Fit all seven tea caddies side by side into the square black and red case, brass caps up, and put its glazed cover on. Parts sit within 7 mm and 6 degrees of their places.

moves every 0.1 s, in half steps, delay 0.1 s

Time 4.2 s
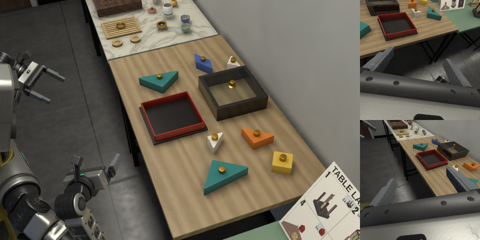C544 R437724440514533593596472495110e444775375 L380736535585548480475504403110e310772573

hold
R500496500 L500496500
R500484500e500484500 L500484500e500484500
R500470500e500470502 L500470500e500470500
R500458500e500458500 L500456500e500458500
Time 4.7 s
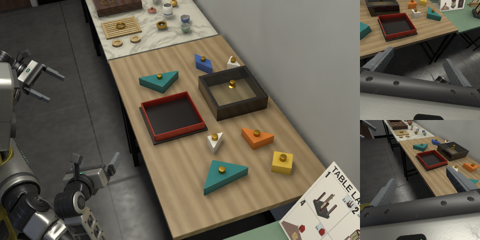C544 R437721440514533593596472495110e444773375 L381734535585548480475504403110e311770574

R500448500e500448494 L500448500e500446502
R500448500e500446494 L500448500e500448502
R500452500e500452496 L500454500e500454502
R500462500e500462500 L500462500e500462500
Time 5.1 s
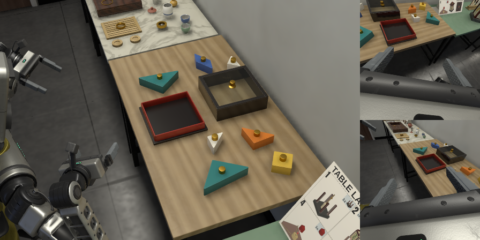C544 R437711440514533593596472495110e444763374 L380723535585548480475504403110e311760574

R500464500e500464502 L500464500e500464500
R500464500e500464502 L500464500e500464498
R500460500e500460500 L500460500e500460500
R500462500e500462502 L500462500e500462500
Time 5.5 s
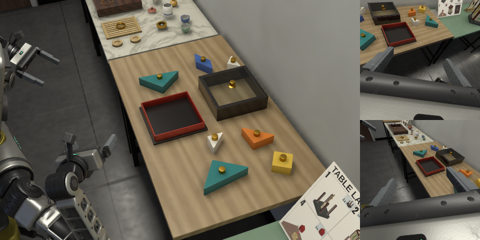C544 R437702440514533593596472495110e444754374 L380715535585548480475504403110e311751574

R500462500e500464502 L500462500e500462500
R500470500e500470506 L500468500e500470496
R500482500e499484508 L500482500e500484496
hold
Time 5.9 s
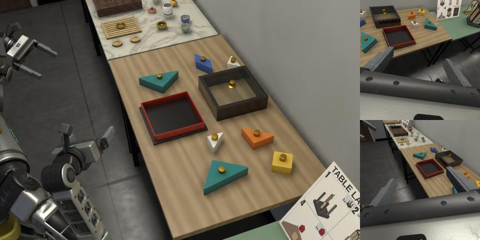C544 R437695440514533593596472495110e444747375 L380707535585548480475505403110e311743574

hold
hold
hold
hold
B506500500
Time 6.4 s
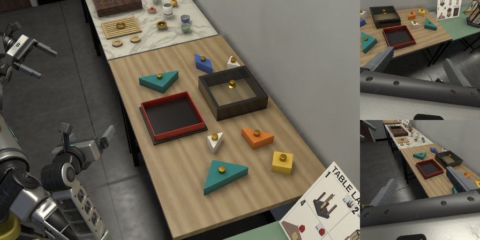C544 R437695440514533593596472495110e444746375 L380707535585548480475505403110e311743573

B518500500
B531500500
B542500500
B551500500
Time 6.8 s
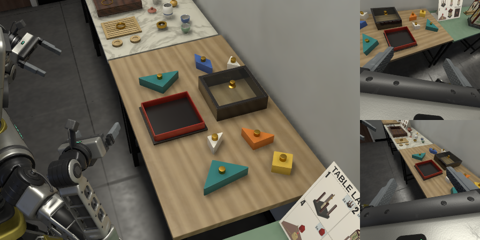C544 R442695444514533593596472495110e449746379 L386707539585548480475505403110e316743577

B558500499
B563500499
B565500500
B564500500
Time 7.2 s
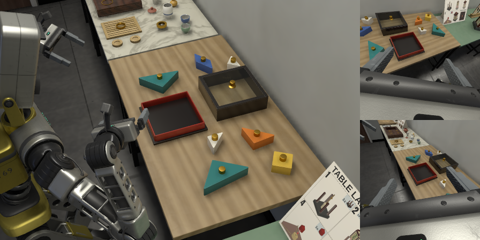C544 R462695458515533593596472495110e469746393 L406707553585548480475505403110e336743592

B560500500
B554500500
B546500500
B536500499
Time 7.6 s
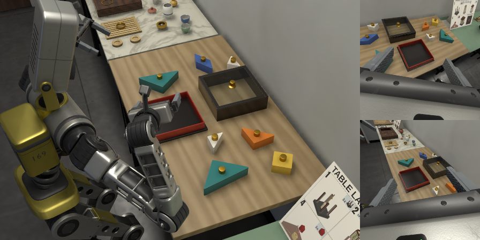C544 R484695473514533593596472495110e490746409 L427707569585548480475504403110e357743607

B524500499
B512500500
B504500495
B502500482
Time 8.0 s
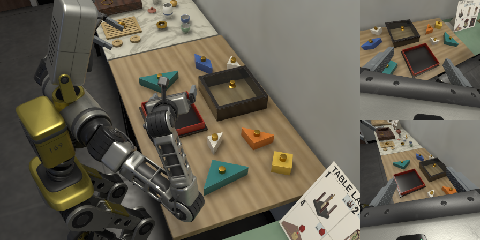C544 R493695480514533593596472495110e500746415 L437707575585548480475504403110e367743614

B506500465
L504500498 B510499450
R502500498 B512499439
B513499433
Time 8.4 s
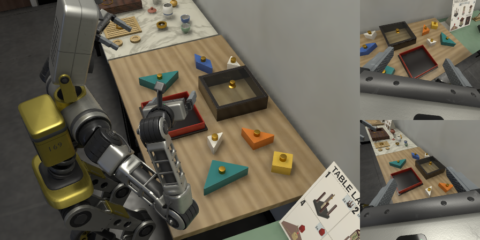C544 R493695472523533592595472486110e494746407 L446707572583548472466504406110e380743617

R498500498 B514500431
B513500434
B511499441
B509499452
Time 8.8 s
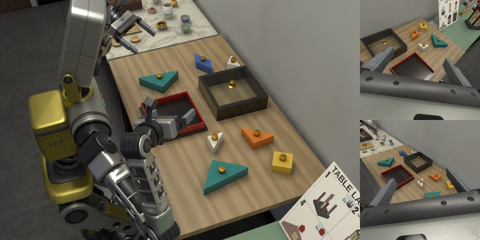C544 R492695456541533585590472467110e480746392 L467707564576548456448504415110e411743621

R500500500 B506500467
B503500484
R500500504 L496500504
hold
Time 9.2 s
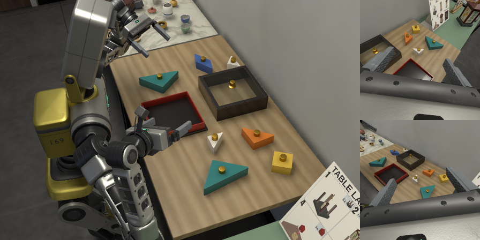C544 R491695448550533580586472458110e472746386 L477707557570548448439504421110e427743620

hold
hold
hold
R515516513498504502497
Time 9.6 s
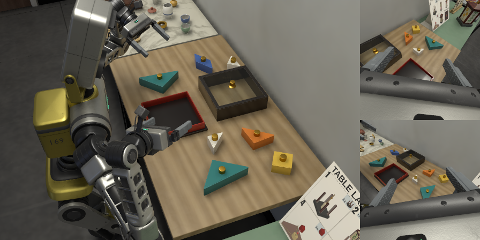C544 R491695448550533580586472458110e472746386 L476707557571548448439505421110e427743620

R534534531498510506492
R550550546495514508500
R562562553495518510487
R565566558495520512500
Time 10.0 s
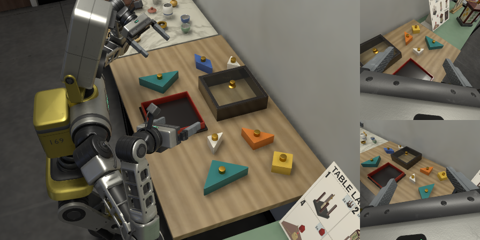C544 R499703455554537575584475452110e471749386 L476707557571548448439504421110e427743620

R565568560495520512481
R565568560495520512500e510492501
R567566558497520510495e527496518
R567566560497520510500e541504534
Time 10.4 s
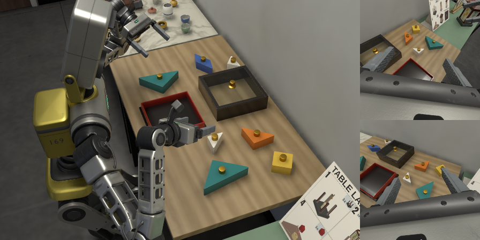C544 R513718468561545565578480441086e471749386 L476707557571548448439505421110e427743620

R567566560497520512495e552514550
R565566560497520512500
R565568560499522512495
R565568560499522512500
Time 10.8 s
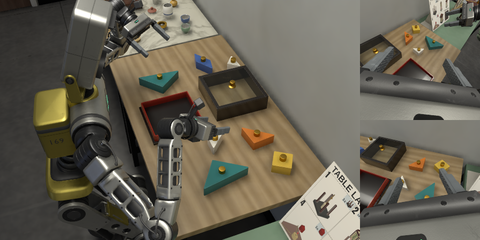C544 R527732481566552555570485431076e481751396 L476707557571548448439505421110e427743620

R567566560499520512494
R567566560499520512500
R565568560499520512495
R565568560499520512500
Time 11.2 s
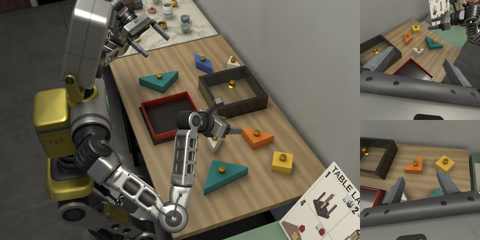C544 R541747494568559544560490421065e489758412 L476707557571548448439505421110e427743620

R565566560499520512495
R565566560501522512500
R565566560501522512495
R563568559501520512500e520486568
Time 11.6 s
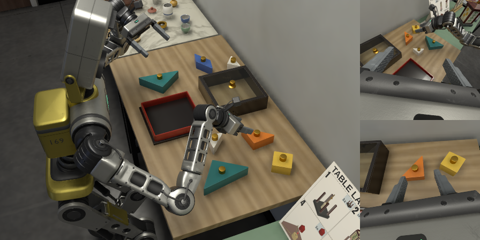C544 R555761507568565534548495413055e493761428 L476707557571548448439505421110e427743620

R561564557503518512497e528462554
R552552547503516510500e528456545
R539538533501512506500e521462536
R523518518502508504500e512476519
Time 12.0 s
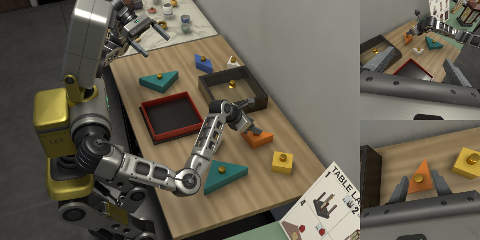C544 R566774518566570526538499407052e498755441 L476707557571548448439505421110e427743620

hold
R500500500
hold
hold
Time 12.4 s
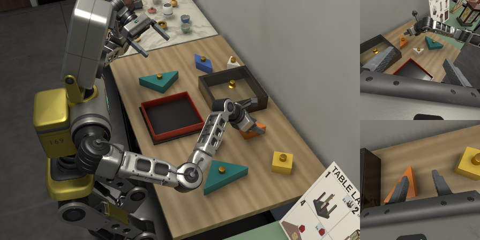C544 R568775520566571525535500406052e499752443 L476707557571548448439504421110e427743620

hold
R490500529e507484517
R477498560e509476539
R472496572e508472549
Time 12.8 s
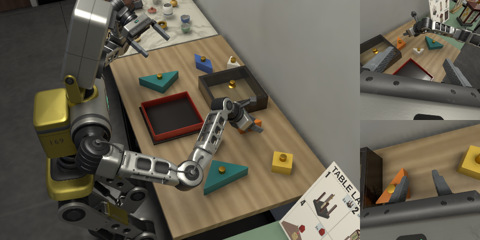C544 R567775524566571525535500406052e500751445 L476707557571548448439505421110e427743620

R475500564e504476547
R485500539
hold
hold
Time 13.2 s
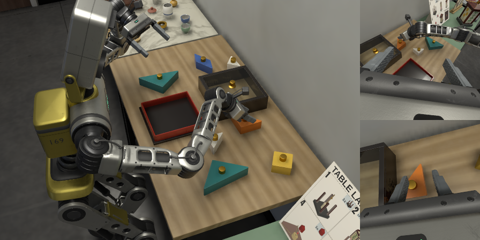C544 R562775535566571525535500406052e501747454 L476707558571548448439505421110e427743620

hold
R495492512e503486506
R490486523e507474515
R487494531e502480522
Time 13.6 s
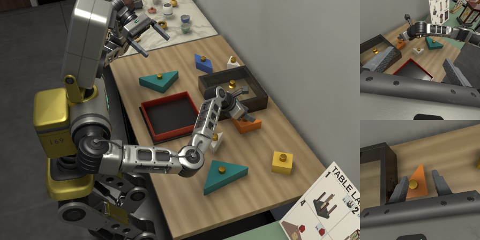C544 R562774536566571525535500406052e501746454 L476707557571548448439504421110e427743620

R488512529
R492512519
hold
hold
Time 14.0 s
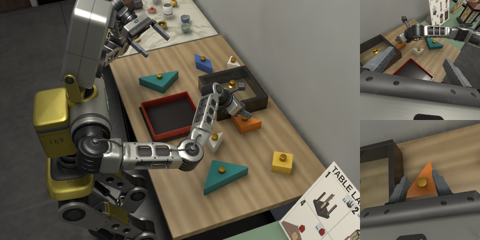C544 R560775541566571525535500406052e501743459 L476707558571548448439505421110e427743620

hold
R500520500500500500497
R500538500500500500490e498508498
R500542500
R500532498
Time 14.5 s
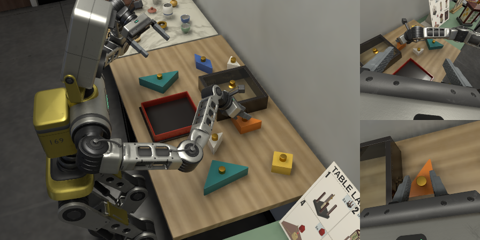C544 R559779541566571525535500406042e501745459 L476707557571548448439505421110e427743620

R500518500
R500506500
hold
R500500500500498500468
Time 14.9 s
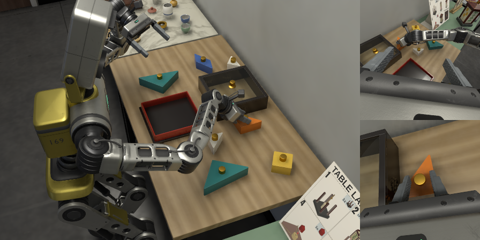C544 R560783541566571525535500406042e500746459 L476707557571548448439504421110e427743620

R500500500
R500500500500500500500
hold
hold
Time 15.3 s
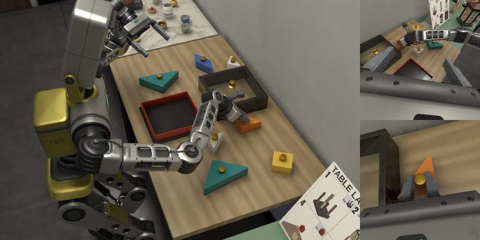C544 R560783541566571525536500407024e500746459 L476707557571548448439504421110e427743620

hold
R500474500
R500446500
R498416500500498500500
R494404501500494500500
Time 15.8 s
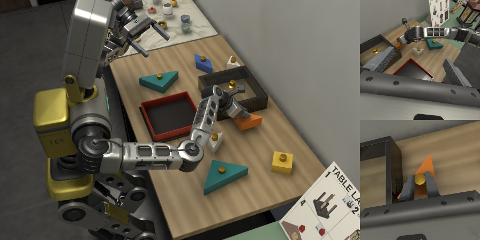C544 R559776541566571526536500407024e501744459 L476707557571548448439504421110e427743620

R480416504500482500500
R465442505500470500500
R457470506500464500500
R457488508500464500500
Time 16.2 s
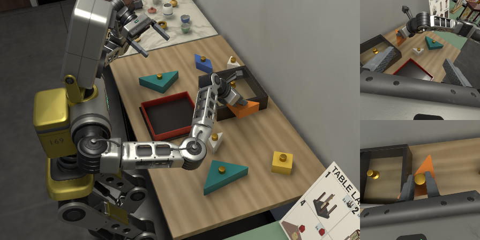C544 R554760542561571536550500414024e504737455 L476707557571548448439504421110e427743620

R455500508500464500500
R455500506500462500500
R455500506500462500500
R455500506500462500500
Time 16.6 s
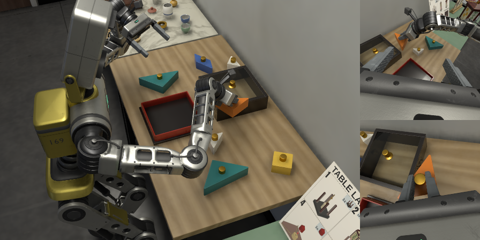C544 R544760543549571551572500431024e504738447 L476707557571548448439504421110e427743620

R453500506500462500500
R453500506502462500500
R453500506502462500500
R453500504500464500500
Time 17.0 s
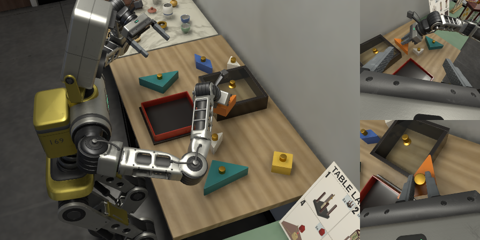C544 R534760545533570563589500454024e504739442 L476707557571548448439504421110e427743620

R453500504500464500500
R454500502500462500500
R454500502500462500500
R454498502500462500500
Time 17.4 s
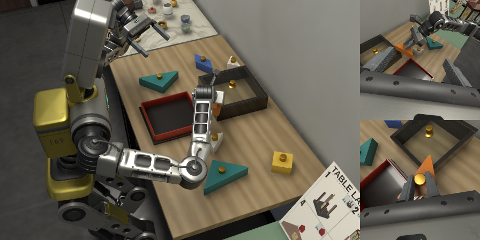C544 R524760545514570570598500480024e503740439 L476707557571548448439504421110e427743620

R452498502500462500500
R452500502500462500500
R452500502500462500500
R454502502500464500500
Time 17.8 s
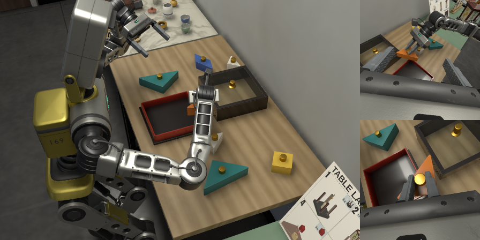C544 R514760546494570571600500508024e503741439 L476707557571548448439504421110e427743620

R456516500500464500500
R458532499500466500500
R472544500500478502500
R488548499
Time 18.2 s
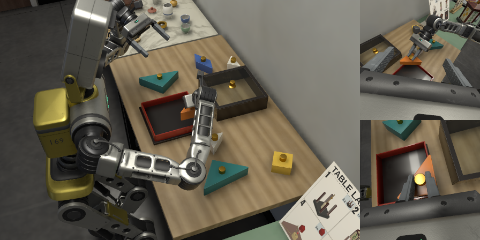C544 R505764546477570567594500533024e502744441 L476707557571548448439504421110e427743620

R498532500500498500500
hold
hold
hold
hold
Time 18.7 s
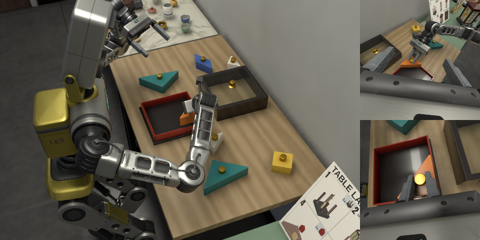C544 R504770546475570566594500535024e501748441 L476707557571548448439505421110e427743620

R500508500
R500516500
R500524500
R502526500
R504528498
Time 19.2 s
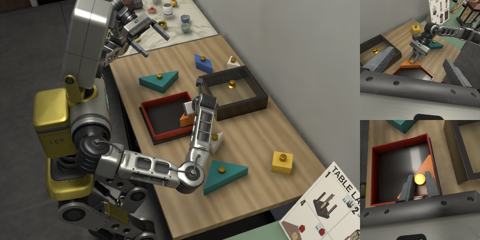C544 R504773546475570567594500535024e501749441 L476707557571548448439504421110e427743620

R506526497
R504524496
R502518498
R502510500
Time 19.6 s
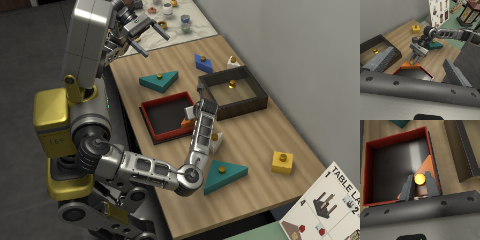C544 R505779545475570567594500535024e500752440 L476707557571548448439505421110e427743620

hold
hold
R502500500500500498518
hold
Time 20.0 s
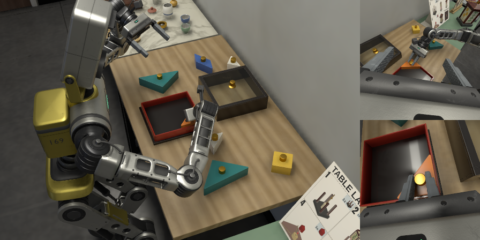C544 R505780545475570567594500535024e499752440 L476707557571548448439505421110e427743620

R500500500500500500500
hold
R500496500
R506482497500504500500
R517466489500508500500
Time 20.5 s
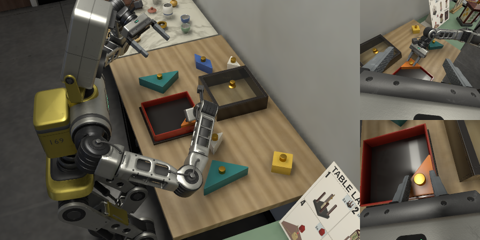C544 R505780545475570567594500535042e499752440 L476707557571548448439504421110e427743620

R545474470500518500500
R572490450500528500503
R587500441500534500500
R589500441500536500500
